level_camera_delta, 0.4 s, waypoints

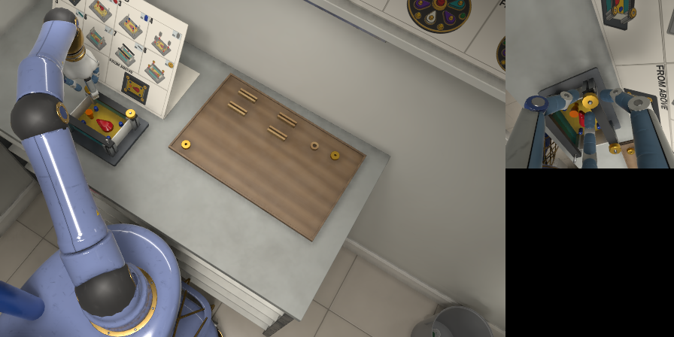R -368 1136 728, 0 100 0, 100 0 9, 36, tips 0 -26 146, 23 13 147, -22 13 146. Base. Camera 2079, 7 91 40, 100 -7 0

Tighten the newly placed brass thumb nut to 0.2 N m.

R500499500500399501501t500501500i500500500m500500500 B500500500
